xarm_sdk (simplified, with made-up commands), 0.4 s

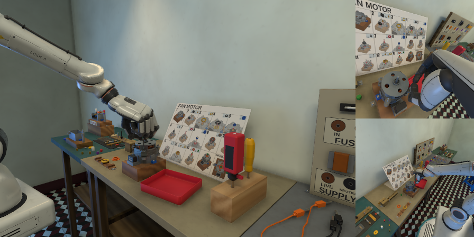R 483 -190 149, 22 5 -97, 48 -88 7, 0, tips 24 55 155, 26 77 157, 9 62 97, -14 58 86, -31 57 78. Base. Camera -80 -742 366, 81 56 -17, 57 -82 -1
arm.set_servo_cartesian([482.7, -189.7, 149.0, 176.1, -12.7, 29.5])
arm.set_gripper_position(0)
arm.move_thumb(24.5, 54.5, 155.3)
arm.move_index(26.1, 77.3, 157.0)
arm.move_middle(9.3, 62.1, 97.4)
arm.move_ring(-14.5, 58.0, 86.5)
arm.move_little(-30.9, 57.2, 78.2)
base.move(0.0, 0.0, 0.0)

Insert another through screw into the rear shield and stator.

arm.set_servo_cartesian([482.8, -189.0, 143.0, 176.0, -12.7, 29.6])
arm.move_thumb(24.7, 57.9, 153.8)
arm.move_index(27.0, 74.2, 154.8)
arm.move_middle(9.1, 62.4, 97.0)
arm.move_ring(-14.7, 58.1, 86.6)
arm.move_little(-30.4, 57.2, 78.2)
base.move(-0.1, -0.2, 0.0)
